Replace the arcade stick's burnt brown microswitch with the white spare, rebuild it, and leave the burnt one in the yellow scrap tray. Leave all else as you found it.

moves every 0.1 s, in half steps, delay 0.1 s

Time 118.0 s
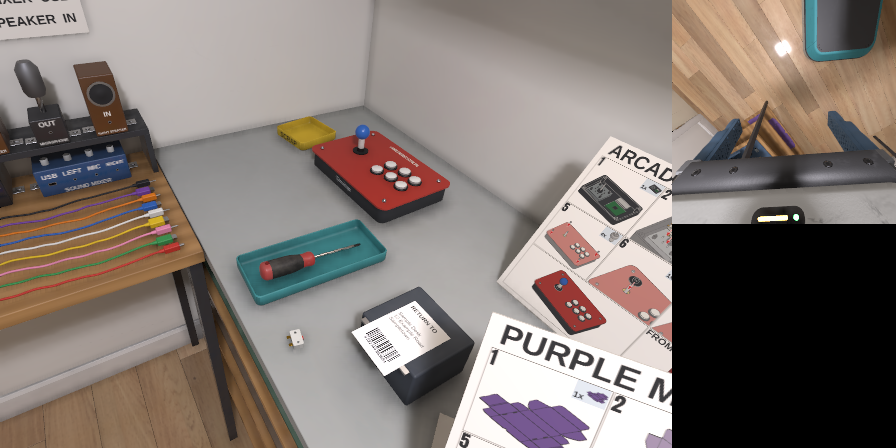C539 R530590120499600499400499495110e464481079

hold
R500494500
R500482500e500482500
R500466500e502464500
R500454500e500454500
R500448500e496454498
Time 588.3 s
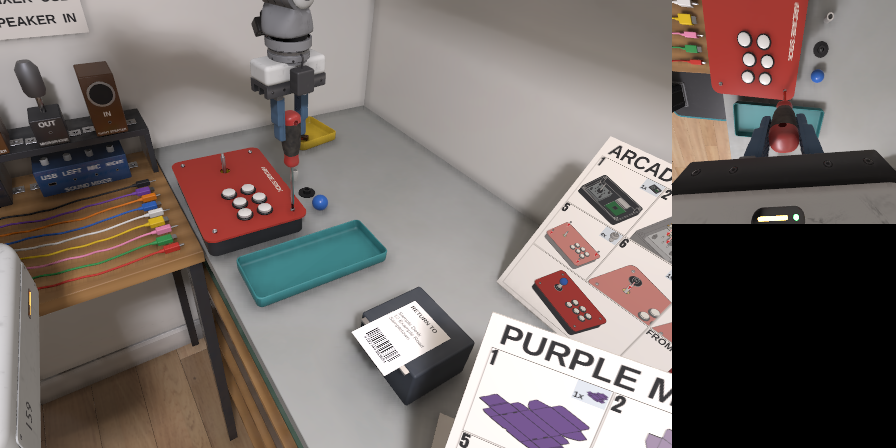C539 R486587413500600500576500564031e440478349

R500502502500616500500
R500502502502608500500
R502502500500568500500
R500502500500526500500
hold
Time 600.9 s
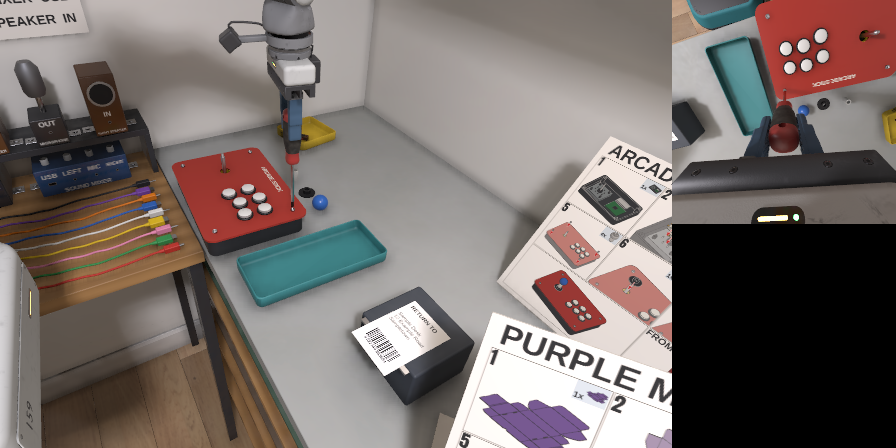C539 R487586412500600500455500589031e440477349

R502500502500384500500
R502500502498384498500
R502500500498384498500
R500500502500384500500
R500498502500386500500
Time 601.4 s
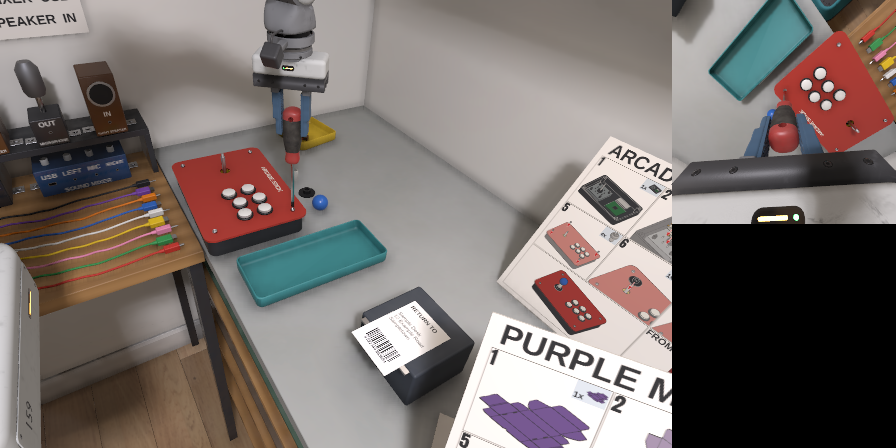C539 R487586413500600500400500502031e440478349

R500498502500386498500
R500498502500384498500
R500500502500384500500
R500500500500392500500
R498506500500432500500
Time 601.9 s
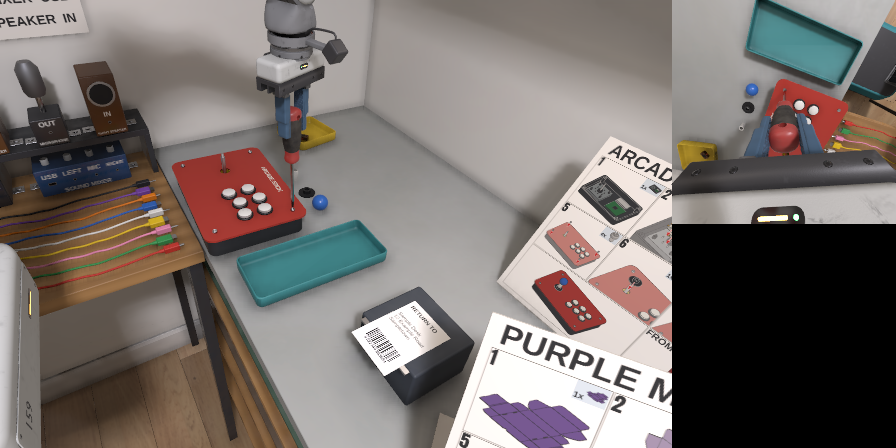C539 R487586413500600500450500413031e440478349

R498512500500482500500
R500510500500540500500
R502504498500584500500
R502502496500604500500
R500502496500608500500
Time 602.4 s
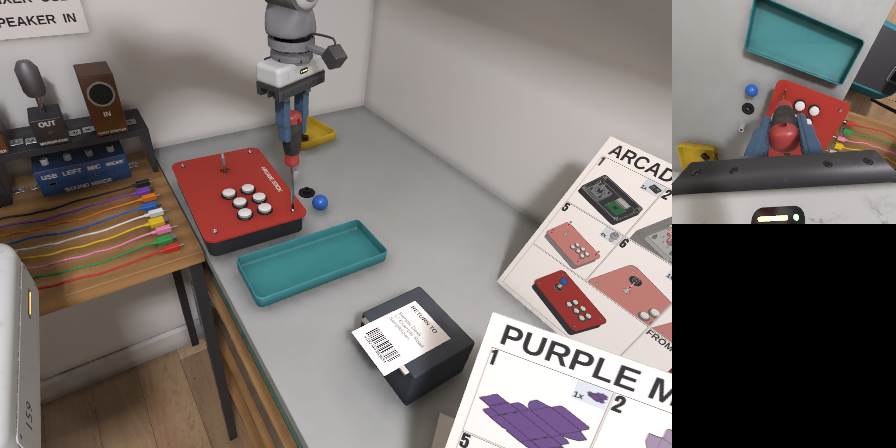C539 R487588413500600500433500426031e441479350

R500502498500608500500
R500502498500608500500
R500502498500608500500
R500502498500608502500
R498502498500608502500
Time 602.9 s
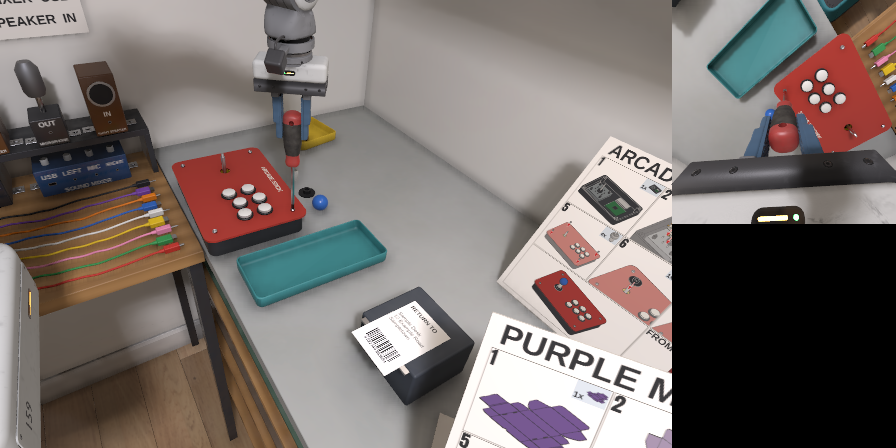C539 R487588413500600500401500517031e441478349

R498502498500608500500
R496502498500608500500
R498502500500608502500
R498502500500608502500
R498502500500608502500
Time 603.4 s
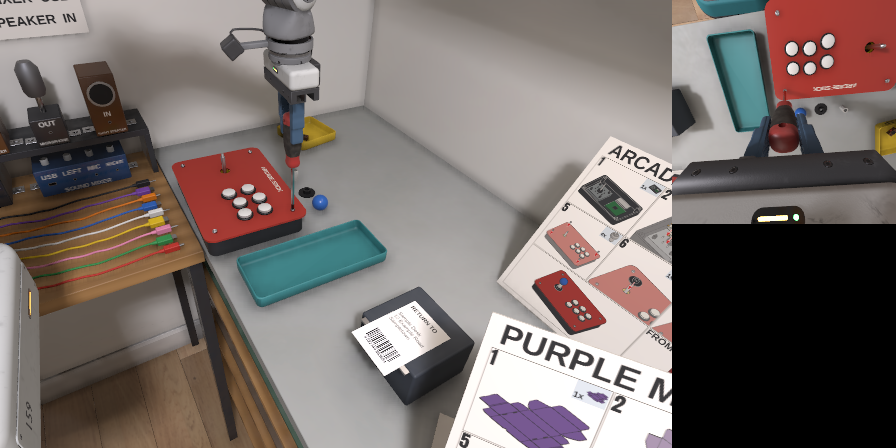C539 R487588412500600500462500592031e441478349

R498502500500608502500
R498502502500602502500
R498502502500566500500
hold
hold
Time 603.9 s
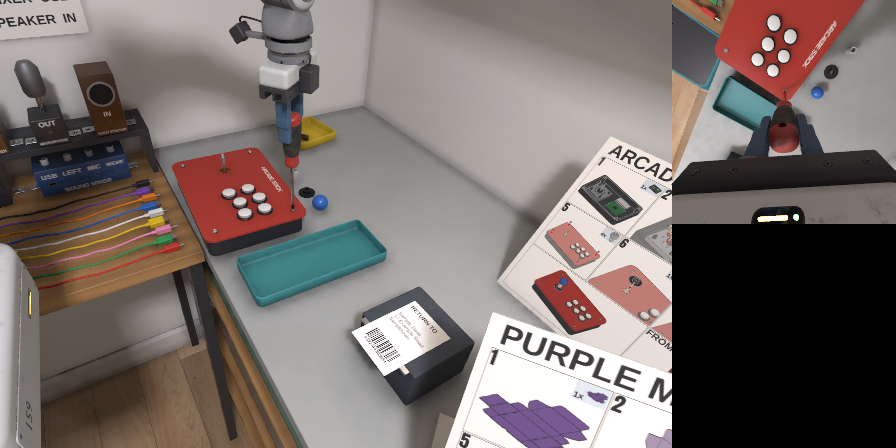C539 R486588413501600500538500593031e440478349

hold
R500502500500530502500
R500502500500556502500
R500502500502566500500
R500502500500564500500
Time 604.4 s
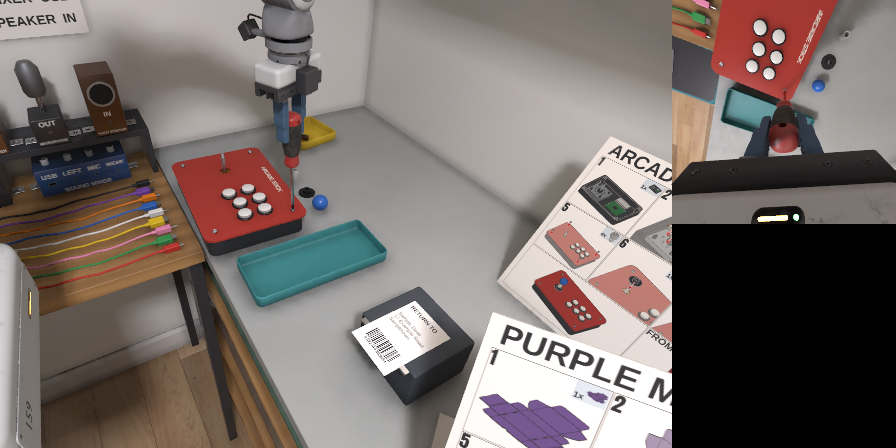C539 R486588413500600500560500580031e440478349

R500502502500542500500
hold
hold
R500502500500502500500
R500502500500498500500
hold
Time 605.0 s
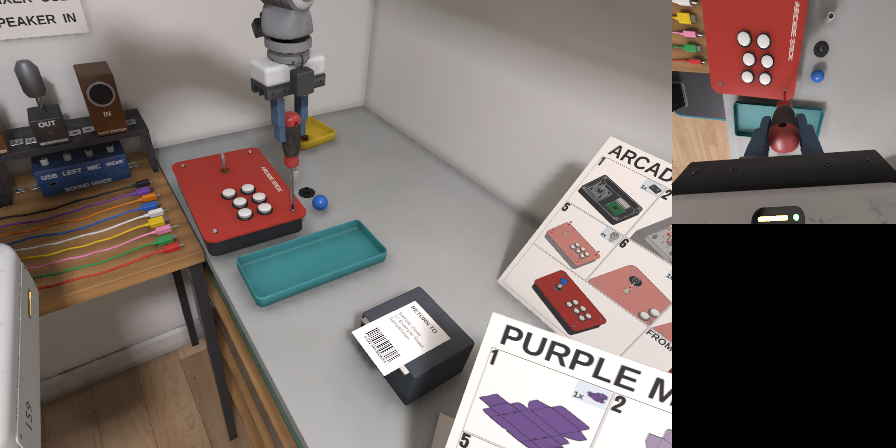C539 R486588413500600500576500565031e440478349

hold
R500492500
R500480498500498500500
R500454498500490500500
R501436494502476498500
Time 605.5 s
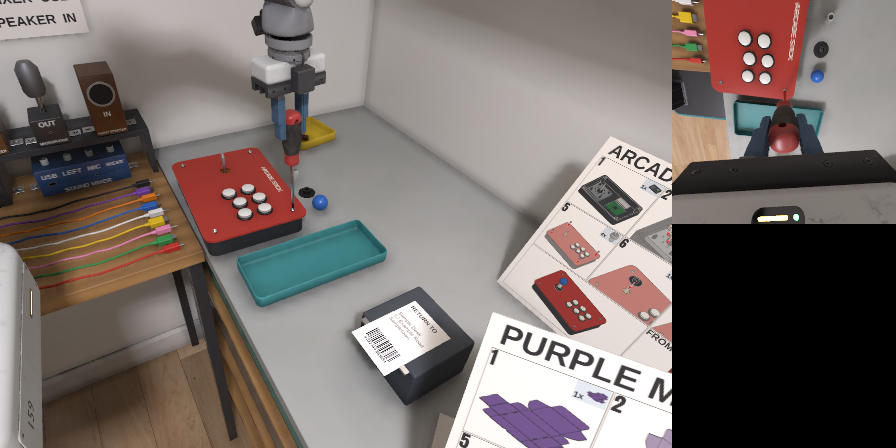C539 R486585413500600500575500566031e440478349

R503448490502450496500
R506468485501428494500
R508484483499414492500
R506494481499406490500
R506500481497398490500
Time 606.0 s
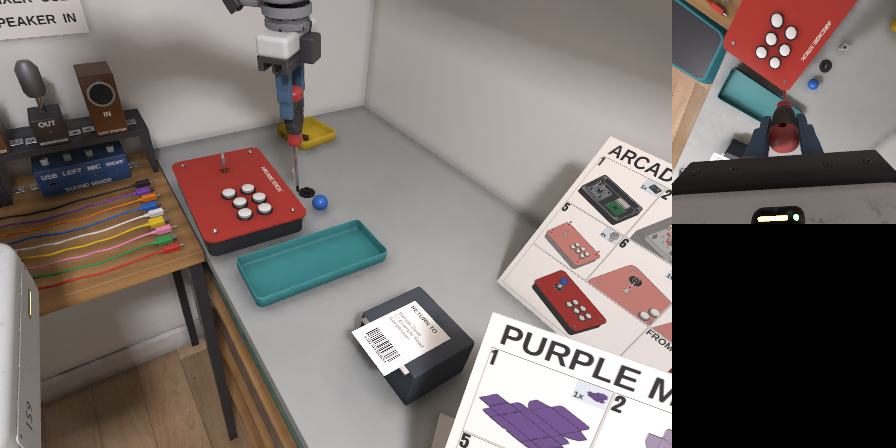C539 R488576409504600502525497597031e436472343

R508502481495392489500
R509504479493390487500
R509508477494390483500
R509510479492390481500
R511512479490390479500
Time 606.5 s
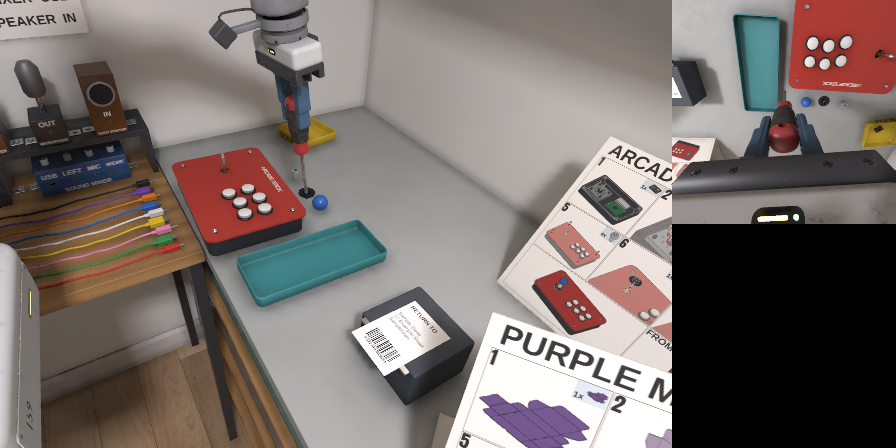C539 R490577404512599507432504573031e435469338

R510516481489392475500
R511520479487394472500
R510522481484396468500
R510524481482400466500
R510524483480404465500
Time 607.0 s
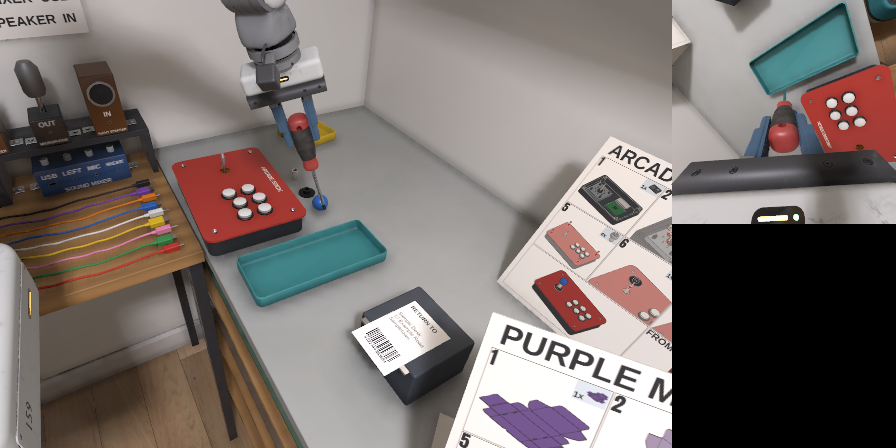C539 R493583399527595514406529481031e433467335

R510524483478412465500
R508522485480428467500
R505520489483442472500
R505516491483450476500
R507516491483454476500
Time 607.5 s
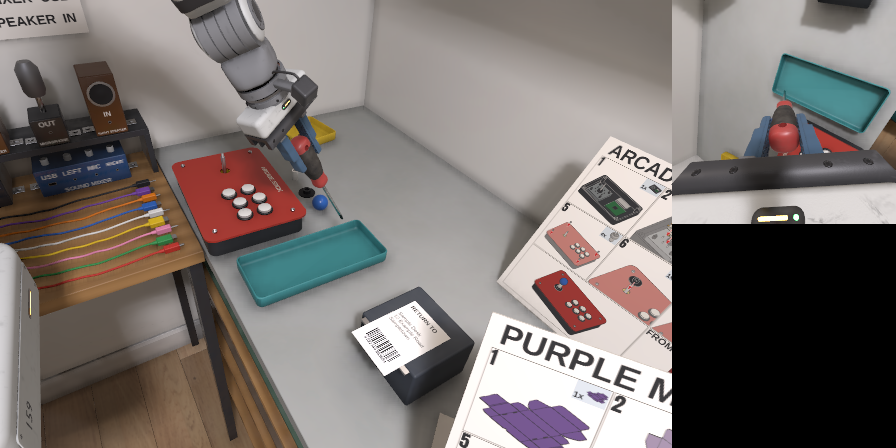C539 R495589395541589522453541422031e432466334

R507516491485458476500
R505514491485460476500
R505514491483460476500
R507518491479456473500
R507522491474448467500
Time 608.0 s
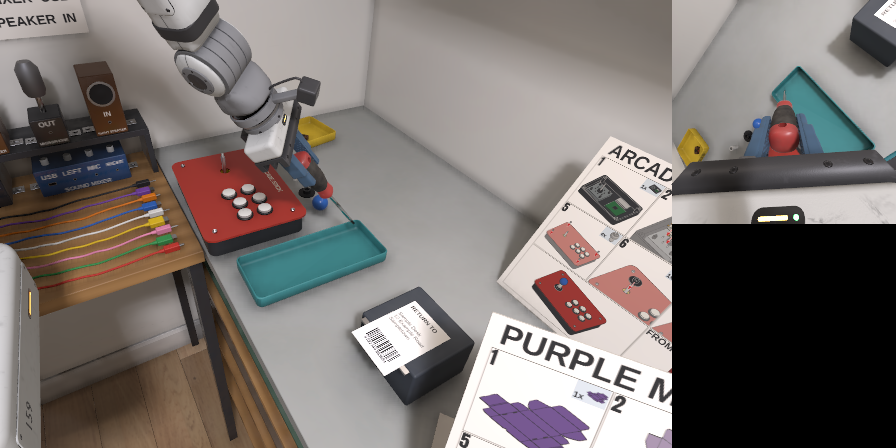C539 R496593392550583526491534407031e434467336

R507524489470442460500
R507524491470446460500
R507520491474454465500
R503514494482472478500
R500504496493488491500
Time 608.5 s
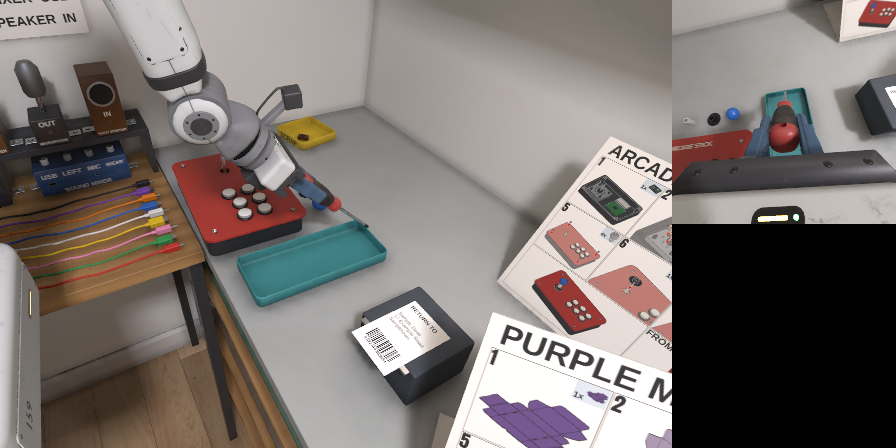C539 R499600389562571533545502411031e438472341

hold
hold
R500516500500500500507
R500534500
R502542500
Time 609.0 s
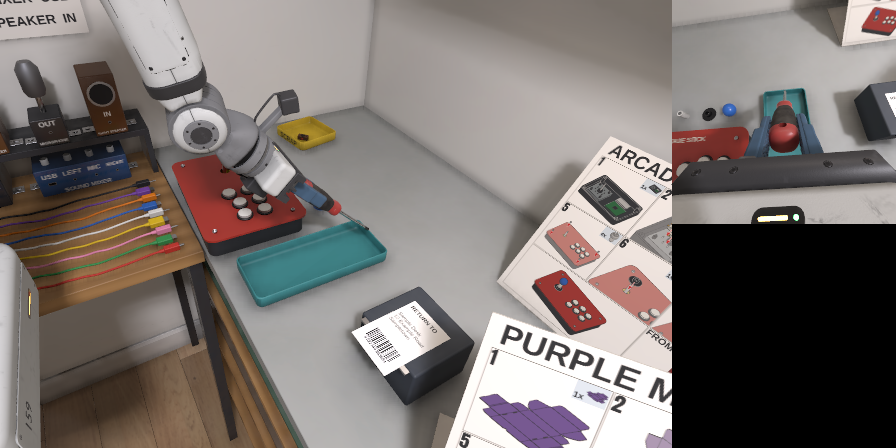C539 R498602389562571534548500412031e439473342

R500540500
R491532495
R479528489
R470532484
R466540482
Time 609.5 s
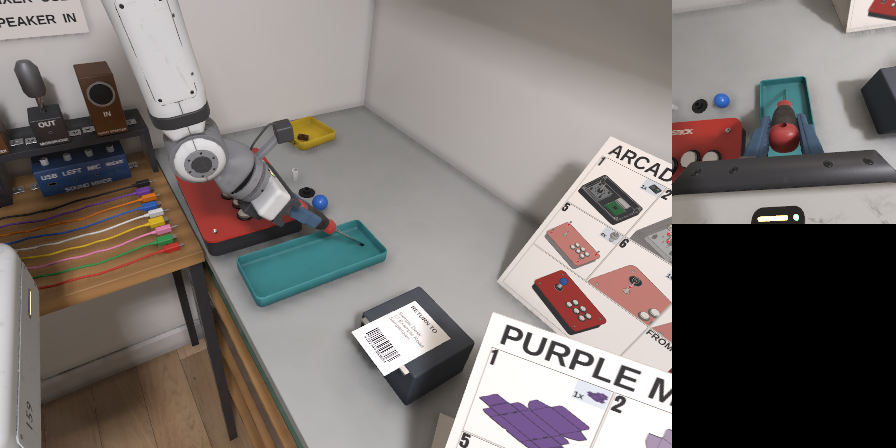C539 R496612388562570534548500412032e444479349

R466548482
R470550484
R474550485
R477552487
R481556490
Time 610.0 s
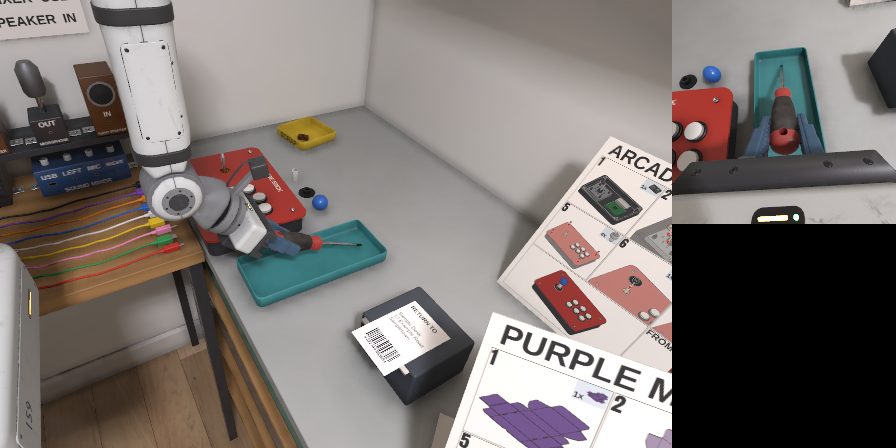C539 R488624383562570534548500412032e447489358

R485556492
R491548495
R494536497
R496518498
R498506500500500500512
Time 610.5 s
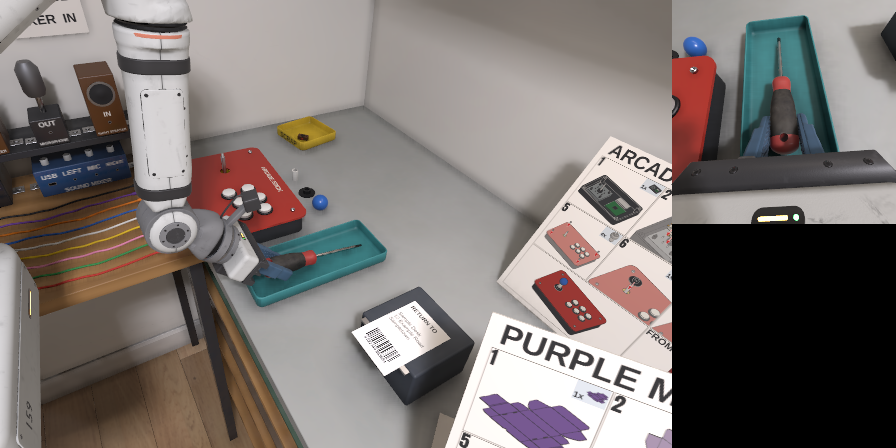C539 R485637382562570534548500412032e451502366

hold
R500500500
R500498500500500502500
hold
R500500498
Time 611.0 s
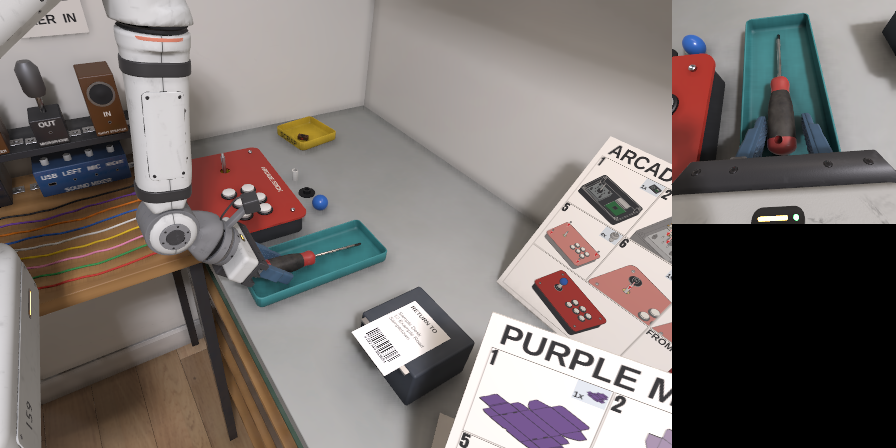C539 R485637382562571534548500412044e451502367

hold
R500500500
hold
R498494500
R493472495
R487448492
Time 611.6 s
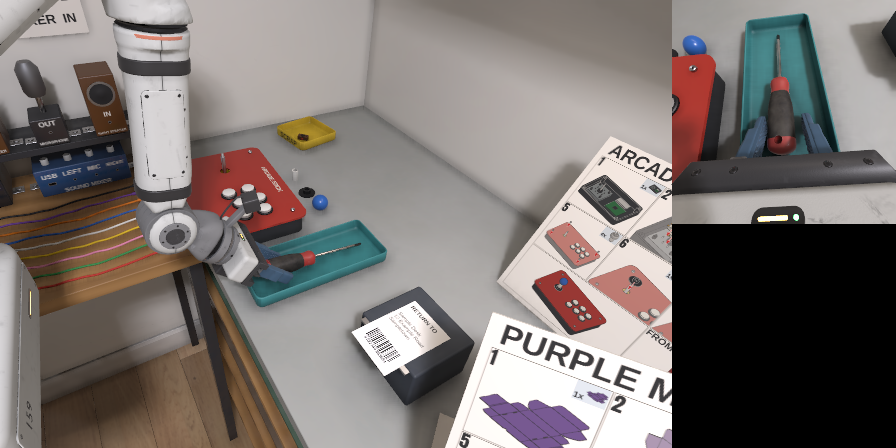C539 R485636382562571534548500412044e451502367

R485428492
R489424495500500500490
R494446503498500502500
R500472514497500506500
R508490537495500511500
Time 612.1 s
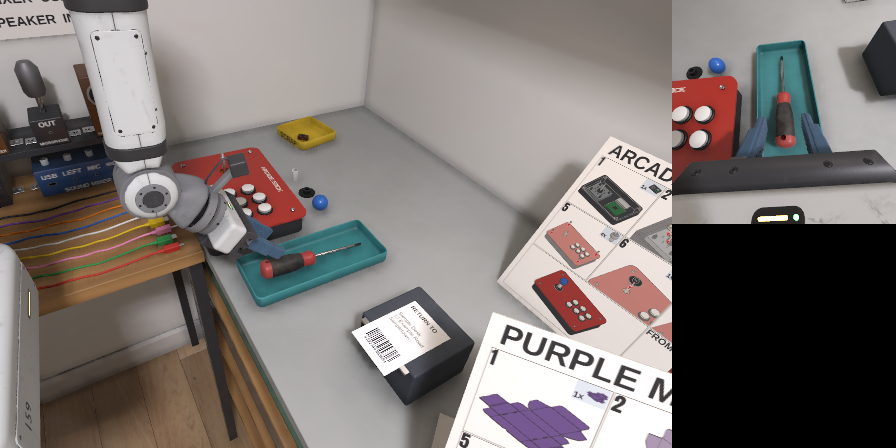C539 R482620381561572533548500412039e443486357

R512496556490500517500
R513500574487500523500
R514504586485500526500
R511506580487500525500
R507504563489500521500
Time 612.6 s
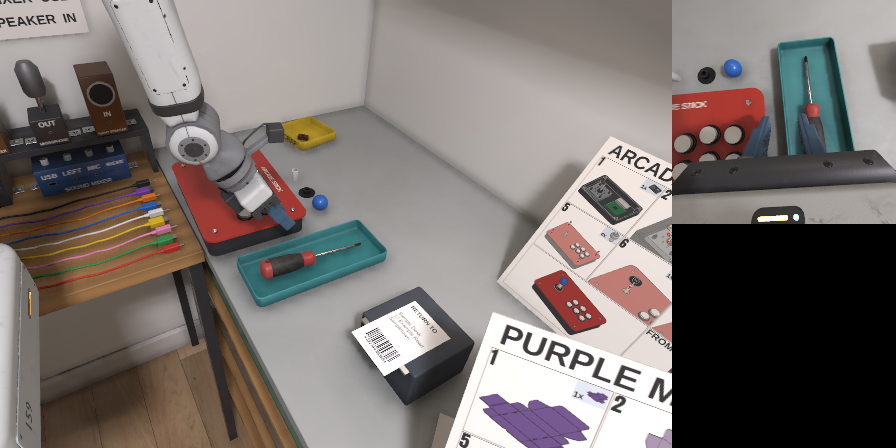C539 R485620399547585525547499412034e440483356

R507500547492500515500
R506500539495500511500
R506502537495500511500
R506502537495500511500
R506502537495500511500
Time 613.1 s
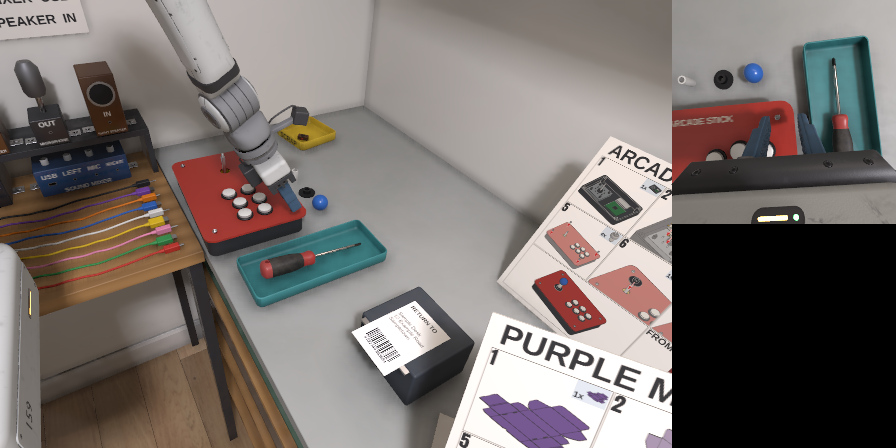C539 R487621411536592519547500412034e441486359

R506502539492500513500
R507502545492498515500
R506504553492498517500
R510504572487500523500
R511504592485500528500
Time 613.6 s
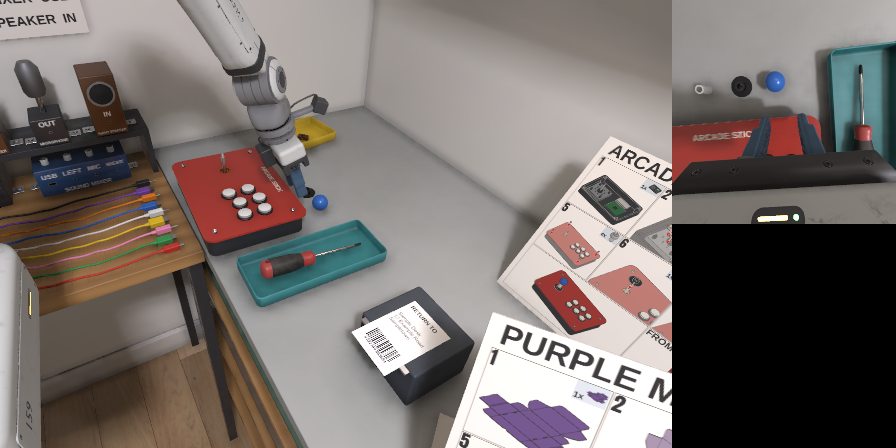C539 R489622424523597512547500412034e443493364

R511508592487500529500
R509512578489500525500
R506518553492500517500
R504530533495498509500
R504542517
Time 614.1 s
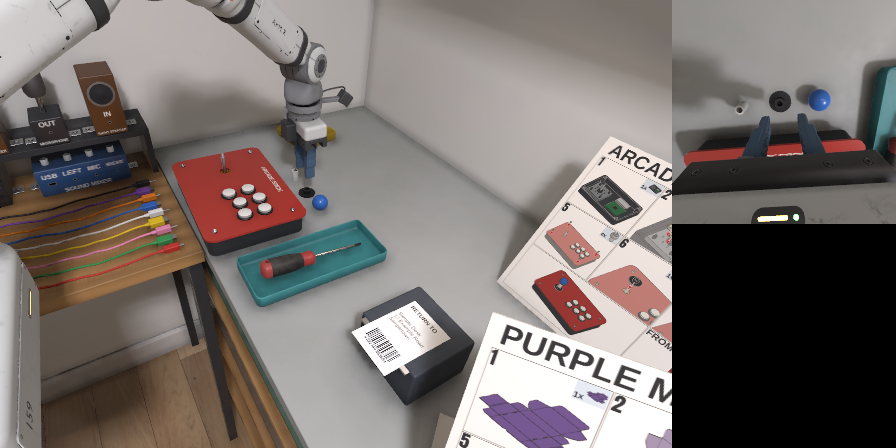C539 R491625444501600500547499412034e449515375

R503546506500500502500
R502532502
R500512500
hold
hold
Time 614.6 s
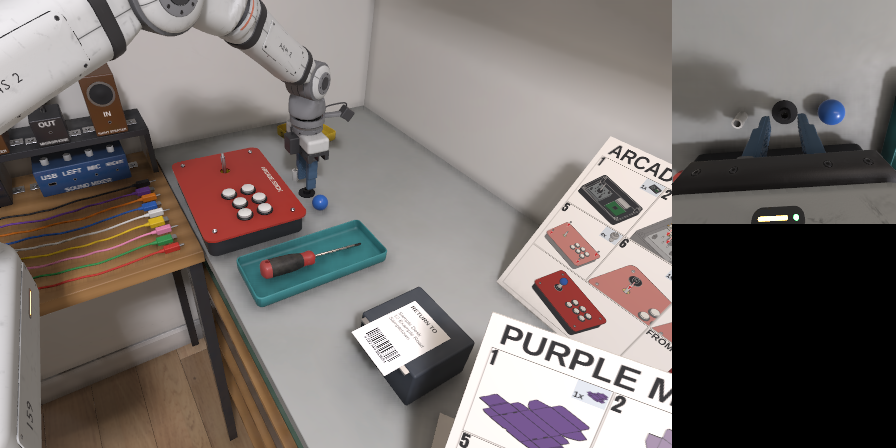C539 R492633445500600499548500412034e451524378

R500518500
R502534498
R502532498
R502516500
hold
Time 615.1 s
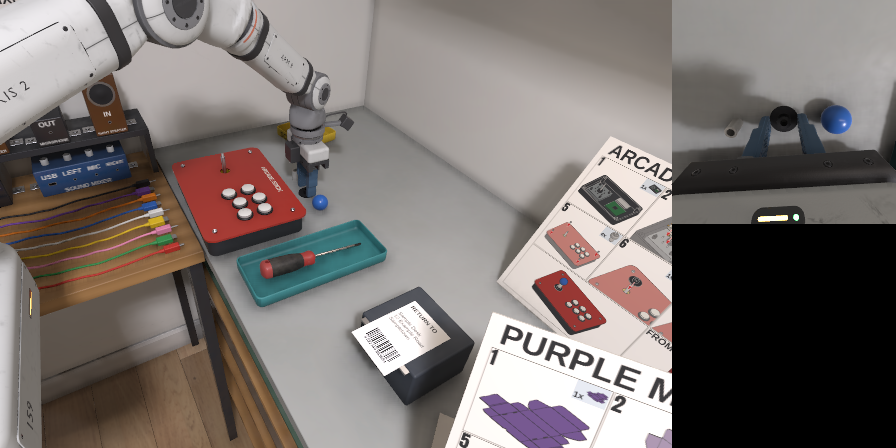C539 R492639445500600500548500412034e452527379

hold
R500500500500500500466
hold
hold
hold
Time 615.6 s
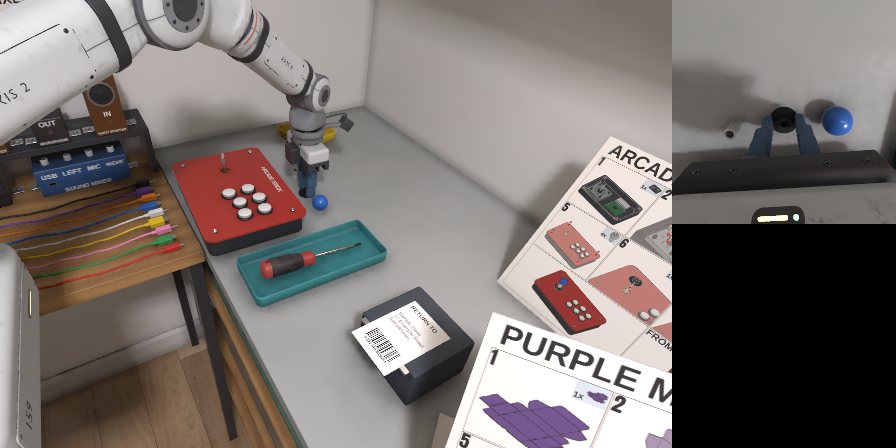C539 R492639445500600500548500412023e452528379

hold
hold
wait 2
R496472500
R490440499
R470418500
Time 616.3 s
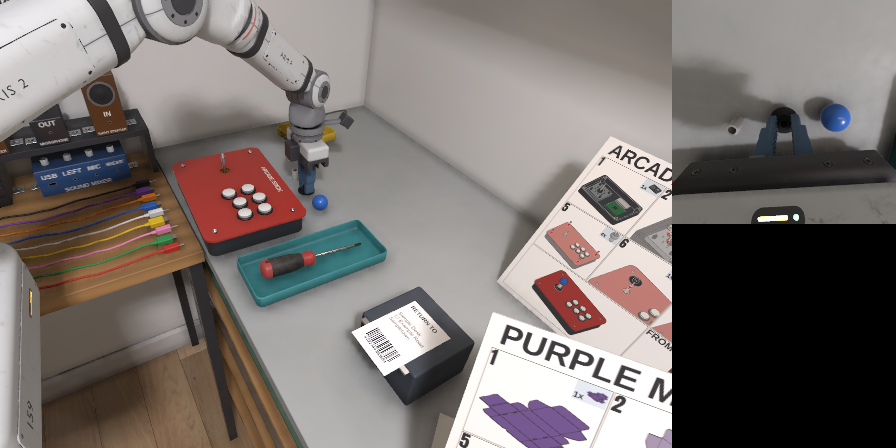C539 R492637445500600500548500412017e452527379

R446414500500500500500
R421428501
R403444501
R395458500
R393460502
